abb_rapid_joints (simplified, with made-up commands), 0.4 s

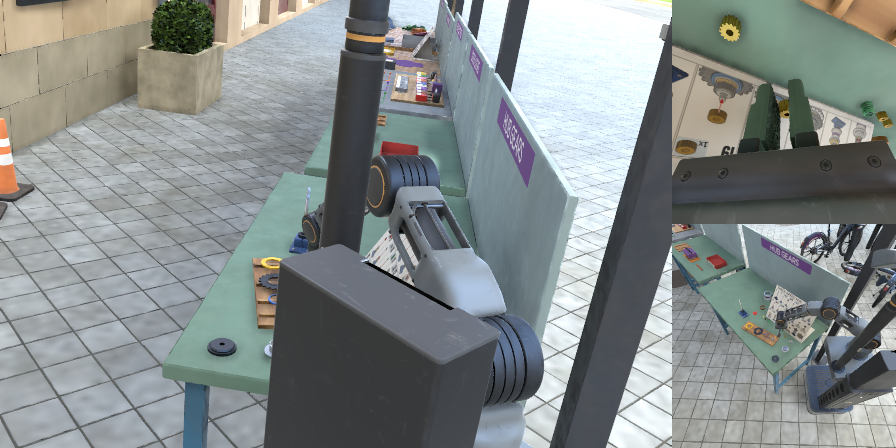R joints -69 57 72 -17 48 81, 301 526 911, 23 -1 -97, 1 100 -1, 12. Torso joints 578. Base. Camera -630 -392 1617, 66 66 -37, 73 -67 11
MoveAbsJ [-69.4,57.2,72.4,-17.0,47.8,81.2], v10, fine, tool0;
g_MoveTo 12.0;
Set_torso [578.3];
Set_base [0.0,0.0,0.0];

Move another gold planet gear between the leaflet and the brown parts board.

MoveAbsJ [-70.5,62.2,71.0,-18.1,44.3,84.0], v150, fine, tool0;
g_MoveTo 8.2;
